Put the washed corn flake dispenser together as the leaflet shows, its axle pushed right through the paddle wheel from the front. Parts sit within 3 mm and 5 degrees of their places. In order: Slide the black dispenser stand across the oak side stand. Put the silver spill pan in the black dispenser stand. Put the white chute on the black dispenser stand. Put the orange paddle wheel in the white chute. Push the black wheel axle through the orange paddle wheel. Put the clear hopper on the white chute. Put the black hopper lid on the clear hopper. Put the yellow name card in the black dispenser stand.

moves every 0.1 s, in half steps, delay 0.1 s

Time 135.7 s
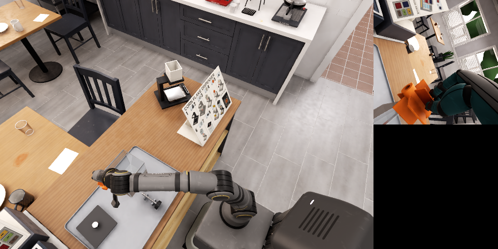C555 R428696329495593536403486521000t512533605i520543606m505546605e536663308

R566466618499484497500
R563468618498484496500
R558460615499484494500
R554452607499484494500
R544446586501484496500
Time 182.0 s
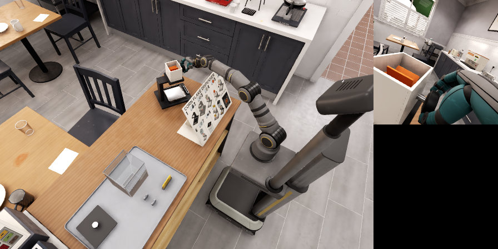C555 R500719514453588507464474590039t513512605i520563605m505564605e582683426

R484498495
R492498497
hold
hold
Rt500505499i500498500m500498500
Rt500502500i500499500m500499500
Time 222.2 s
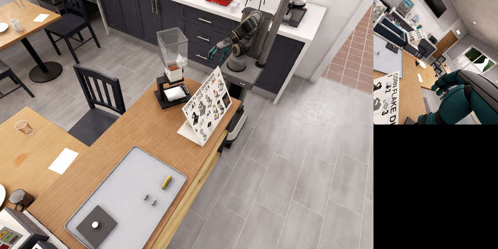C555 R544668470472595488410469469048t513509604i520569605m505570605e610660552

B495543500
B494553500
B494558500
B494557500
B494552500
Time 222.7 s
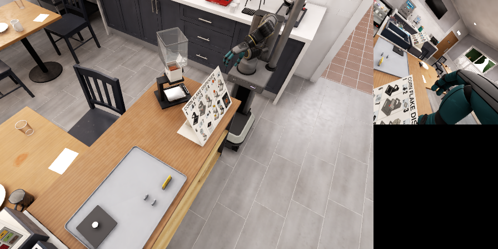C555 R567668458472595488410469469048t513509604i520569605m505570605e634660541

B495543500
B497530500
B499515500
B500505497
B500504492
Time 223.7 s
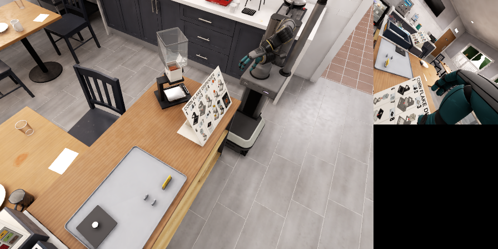C555 R579668453471595490408469476048t513509604i520569605m505570605e650660531

B501529452
B501533446
B502536441
B502538437
B503541432
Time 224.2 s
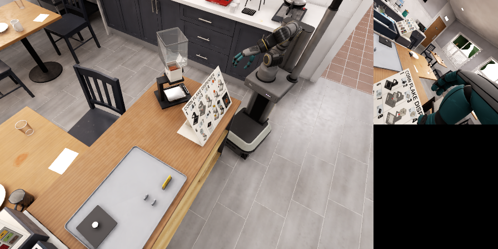C555 R571668459469595496405469494048t513509604i520569605m505570605e656660521

B503544427
B503546424
B503548421
B504550418
B504551416
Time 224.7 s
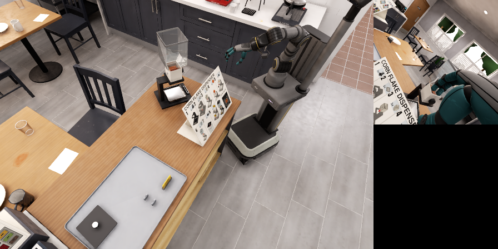C555 R563668470469595504407469520048t513509604i520569605m505570605e661660505

B504551415
B504552414
B504553414
B504552414
B504551415
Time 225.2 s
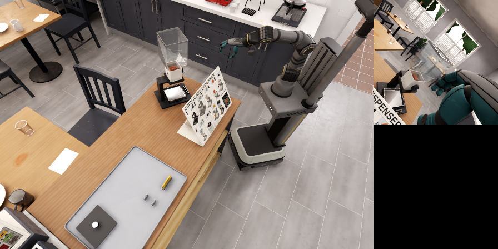C555 R557668484472595514418469549048t513509604i520569605m505570605e662660487

B504551416
B504550418
B504548421
B503546424
B503544427
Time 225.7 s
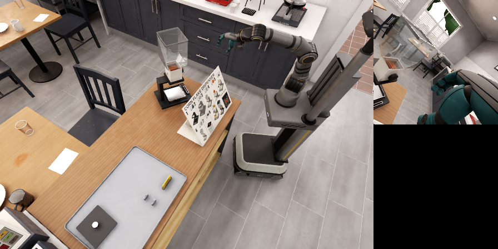C555 R556668499478595521437469571048t513509604i520569605m505570605e657660470

B503542431
B502539436
B502536441
B502532446
B501529452
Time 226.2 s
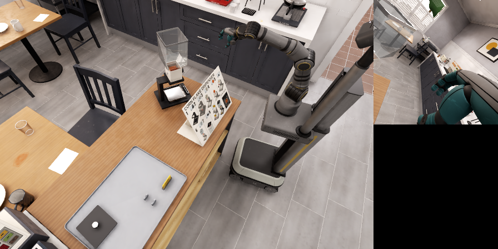C555 R558668511484595526455469584048t513509604i520569605m505570605e650660459

B501525458
B501522464
B500518471
B500514478
B500509484
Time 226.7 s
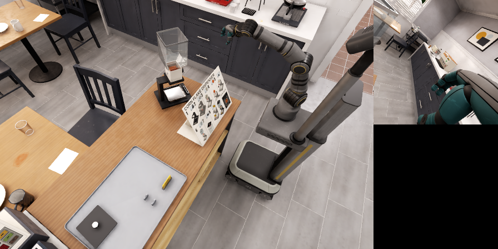C555 R561668517487595528467469589048t513509604i520569605m505570605e645660454

B500505491
hold
hold
hold
R501500503 B500501500
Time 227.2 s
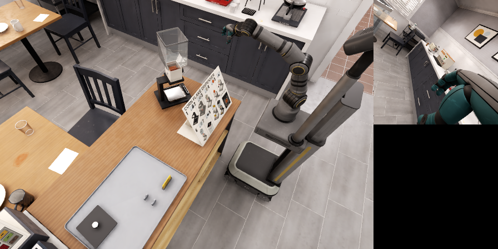C555 R561668518488595528469469590048t513509604i520569605m505570605e645660453

B500505500
B500510500
B500515500
B500521500
B501527500
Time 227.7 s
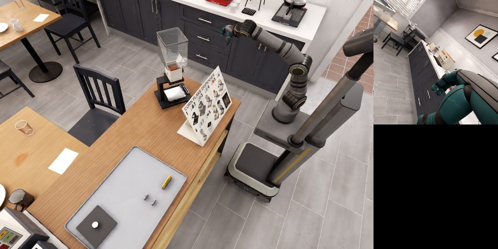C555 R559668514488595528469469590048t513509604i520569605m505570605e641660448

B501532500
B500537500
B500542500
B501547500
B501552500
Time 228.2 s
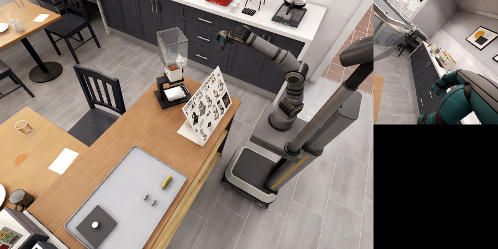C555 R549668498488595528469469590048t513509604i520569605m505570605e630660431

B501556500
B501559500
B501562500
B500565500
B500568500
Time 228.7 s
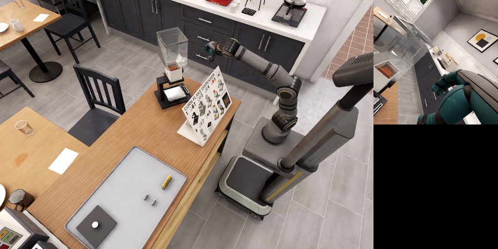C555 R531668472488595528469469590048t513509604i520569605m505570605e612660404

B501571500
B501573500
B501574500
B501575500
B501575500
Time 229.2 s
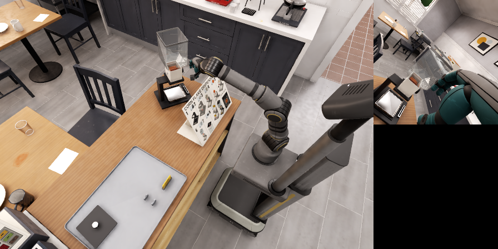C555 R510668440488595528469469590048t513509604i520569605m505570605e591660371

B501576500
B501576500
B501575500
B501573500
B501572500
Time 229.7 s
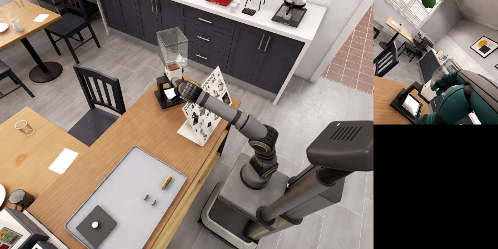C555 R488668406488595528469469590048t513509604i520569605m505570605e569660338

B501570500
B501568500
B501565500
B501562500
B500558500
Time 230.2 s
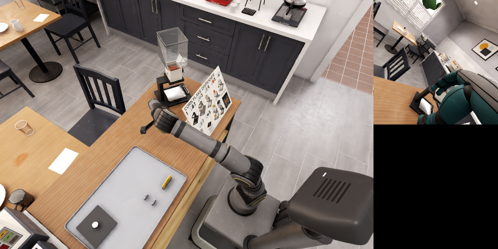C555 R468668375488595529469469590048t513509604i520569605m505570605e549660308

B500555500
B501551500
B501546500
B500541500
B500537500
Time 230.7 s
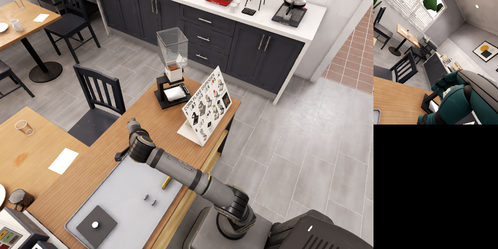C555 R453668352488595529469469590048t513509604i520569605m505570605e535660286

B501532500
B501526500
B500520500
B500515500
B500509500
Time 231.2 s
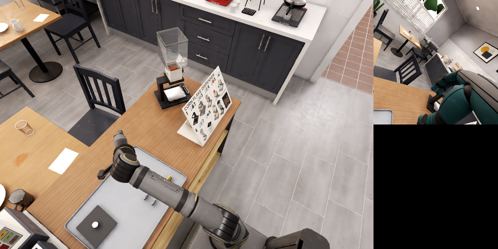C555 R445668340488595528469469590048t513509604i520569605m505570605e528660275

hold
hold
hold
hold
hold
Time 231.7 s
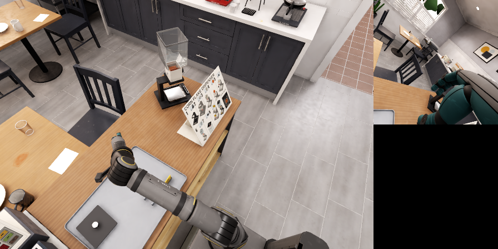C555 R444668339488595528469469590048t513509604i520569605m505570605e528660274

hold
hold
R488524490
R473548475500498500500
R458578458
R450594448
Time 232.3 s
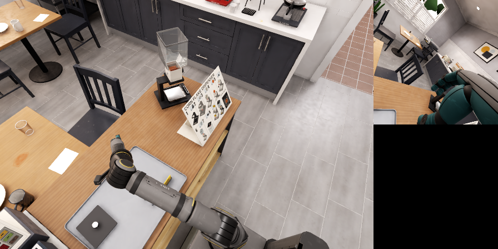C555 R442673336488595528469469590048t513509604i520569605m505570605e527661273

R446606443498498499500
R443608441498496499500
R442610443
R441610440500496500500
R443610441
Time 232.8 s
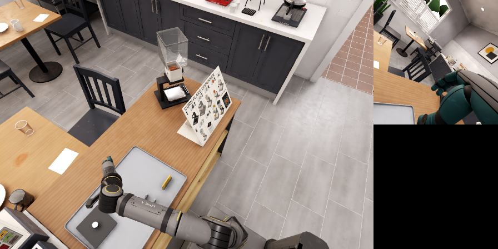C555 R430695324488595528467470589048t513509604i520569605m505570605e521664266

R443610441498496499500
R442608443
R442610443498496499500
R442608443
R443610441500496500500
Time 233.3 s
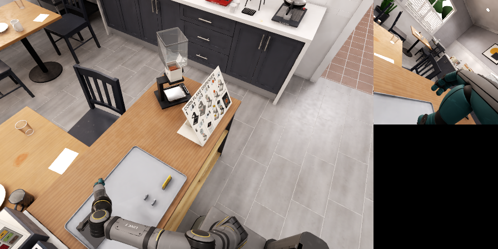C555 R417719311488595527465470589048t513509604i520569605m505570605e509673258

R443610441
R445610442500496500500
R444608444
R445604445498496499500
R454590453
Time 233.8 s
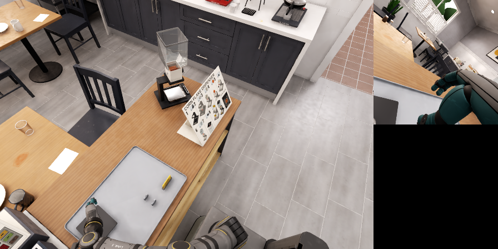C555 R405742298488595528463470588048t513509604i520569605m505570605e497689254

R465570462
R478542478
hold
hold
hold
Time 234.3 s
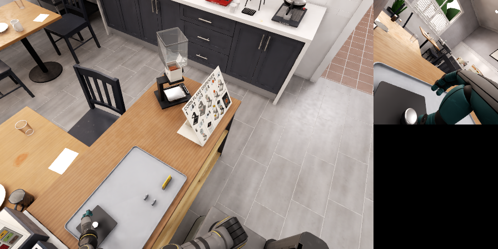C555 R398754292489596527462471588048t513509604i520569605m505570605e493698253

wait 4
R500498500
hold
hold
hold
R502518504
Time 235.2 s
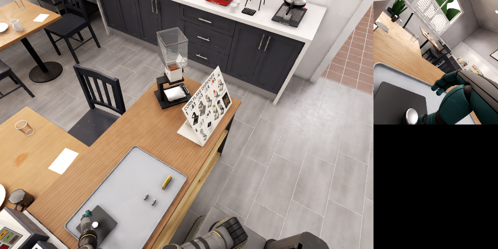C555 R398754292488596527462471588048t513509604i520569605m505570605e493698253

R502538504500498500500
R502558504
R501562503
R501556503
R501542503
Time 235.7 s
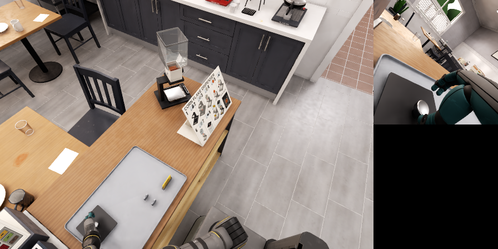C555 R398764292488596527461471587048t513509604i520569605m505570605e491703253

R502524501
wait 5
R501502503t499500500
hold
hold
Rt500503500i500497500m500498500
Rt500505500i500495500m500495500
Rt500505500i500495500
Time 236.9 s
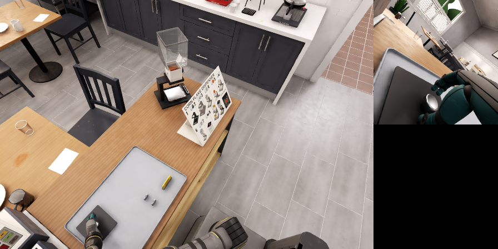C555 R399768292488596527461471587046t513510604i520568605m505569605e491704252

Rt500505500i500495500m500495500
Rt500504500i500495500m500496500
Rt500504500i500495500m500496500
R500498500t500504500i500495500m500496500
Rt500504500i500495500m500496500
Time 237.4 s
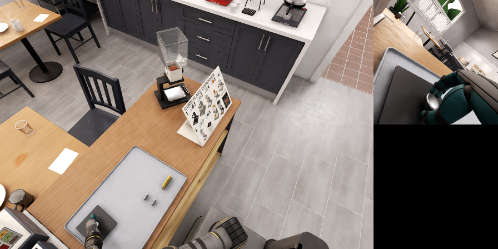C555 R399768292488596527461471587032t513517604i520560605m505562605e491704252

Rt500504500i500495500m500496500
Rt500499500i500495500m500496500
Ri500500499m500496500
Ri500501500m500496501
Rm500496500
Rt500502500i499500500m501500500
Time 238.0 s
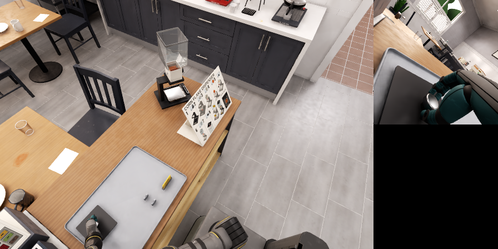C555 R398768292488596527461471587027t513516605i520557606m505555606e491704252

Rt500506499i499497499m500499499
hold
R501496503t500506499m500497499
R501480503t500506499i500497500
R501460503t500507499m500496499
R502446501t500508499i500496500
R502442501i500496499m500496499
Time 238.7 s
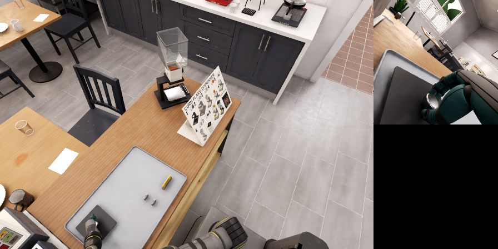C555 R398764292488596527461471587024t513519604i520556605m505555605e491702253

R502458501t501509498i499495498m500495498
Rt501510498
Rt501511498i499495499m500494498
hold
hold
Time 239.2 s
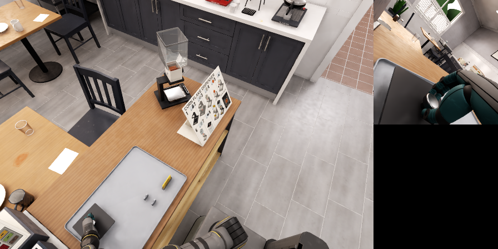C555 R398758292488596527461471587023t513519604i520555605m505555605e492699253

R508472498500496500500
R514444493500490500500
R525412488500486500500
R532394485500482500500
R534382482500480500500
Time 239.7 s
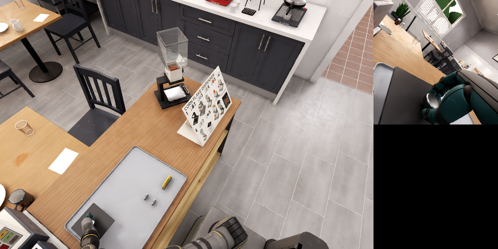C555 R401748291486596526456471585023t513519604i520555605m506555605e498689251

R534376482500480500500
R535376483500480500500
R535376483500480500500
R534376484500478500500
R534376484500478500500
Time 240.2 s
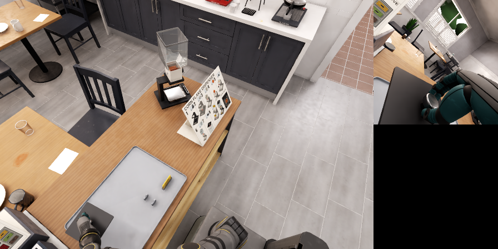C555 R408722286482595524444470577023t513519604i520555605m506555605e512673255

R533376483500478500500
R533376483500480500500
R534376482500480500500
R534376484500480500500
R534378484500478500500
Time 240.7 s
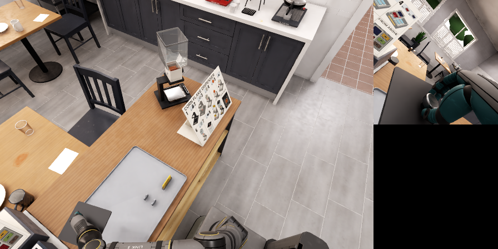C555 R415696282478595521432470567023t513519604i520555605m506555605e524664262

R532384485500480500500
R528400487500482500500
R521422490500486500500t502511498i499494498m499495498
R515452495
hold
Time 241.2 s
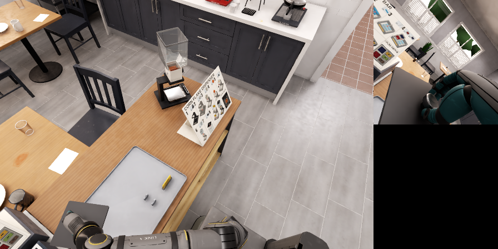C555 R420674278476595518424470558023t513519604i520555605m505554605e528661266

R502492501
hold
hold
hold
B500499500
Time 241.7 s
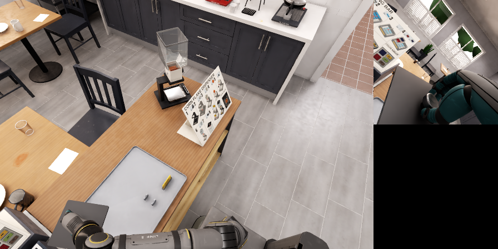C555 R421673278476595518424470557023t514519605i520555605m505554605e528661266

B500495500
B500490500
B500484500
B499478500
B499473500
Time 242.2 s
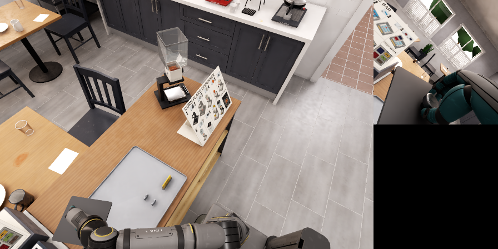C555 R424673283476595518424470557023t514519605i520555605m505554605e532661271

B499468500
Rt500511498m500496499 B499462500
B499457500
B499453500
B499449500
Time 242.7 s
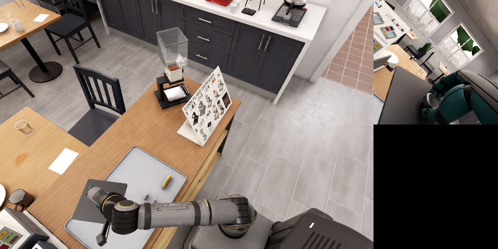C555 R436673301476595518424470557023t513519605i520555605m505555606e543661289

B499445501
B499441501
B498438500
B498435500
B498432500
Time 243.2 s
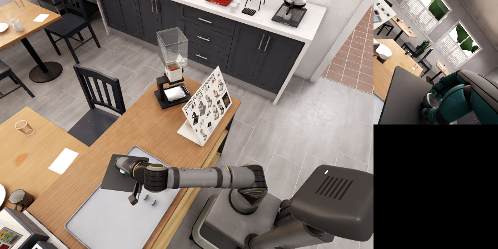C555 R454673327475595518424470557023t513519605i520555605m505555606e561661315

B498429500
B498427500
B499426501
B499425501
B498425500
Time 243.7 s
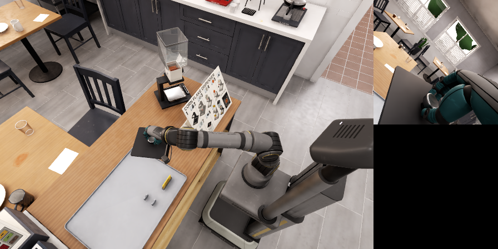C555 R475673359475595518423470557023t513520605i520555605m505555606e583661347

B498425500
B498425500
B498425500
B498426500
B498427500
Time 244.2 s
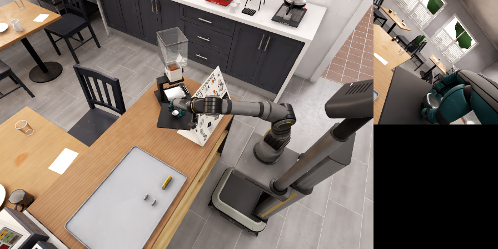C555 R498673392475595518423470557023t513520605i520555605m505555606e605661381

B498429500
B499432501
B499435501
R499500502 B498437500
B498440500
